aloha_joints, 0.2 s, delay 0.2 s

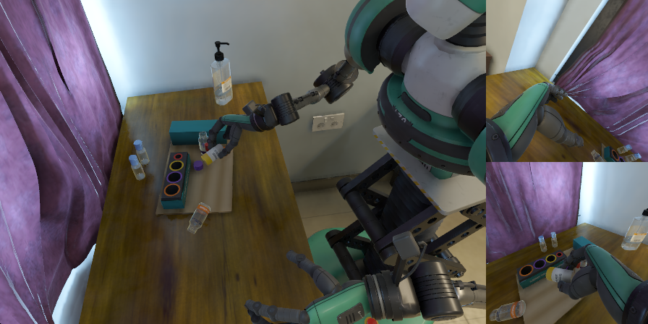R joints 5 35 -22 135 -19 -90 110, 472 -235 884, 61 17 -77, 39 -92 10, 24, tips 15 27 125, 24 65 125, 6 67 125, -10 43 56, -22 42 51. L joints -13 21 16 141 41 -47 69, 467 212 999, 55 -78 -31, -82 -58 0, 91, tips 15 6 124, 21 -100 125, 4 -100 125, -12 -101 122, -28 -100 105. Torso joints 237. Base. Camera 548 428 1508, -15 -68 -72, -96 27 -6
[-0.218, 0.363, 0.279, 2.467, 0.710, -0.826, 1.205, 0.95, 0.015, 0.006, 0.124, 0.021, -0.100, 0.125, 0.004, -0.100, 0.125, -0.012, -0.101, 0.122, -0.028, -0.100, 0.105, 0.085, 0.608, -0.391, 2.359, -0.328, -1.564, 1.923, 0.25, 0.015, 0.027, 0.125, 0.024, 0.065, 0.125, 0.006, 0.067, 0.125, -0.010, 0.043, 0.056, -0.022, 0.042, 0.051, 0.237, 0.000, 0.000, 0.000]

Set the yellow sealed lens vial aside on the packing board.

[-0.220, 0.362, 0.277, 2.466, 0.709, -0.824, 1.204, 0.96, 0.015, 0.006, 0.125, 0.021, -0.101, 0.125, 0.004, -0.100, 0.125, -0.012, -0.101, 0.122, -0.028, -0.100, 0.105, 0.027, 0.395, -0.525, 2.169, -0.734, -1.602, 2.369, 0.10, 0.017, 0.041, 0.121, 0.023, 0.060, 0.124, 0.006, 0.060, 0.122, -0.010, 0.043, 0.056, -0.021, 0.041, 0.051, 0.238, 0.000, 0.000, 0.000]
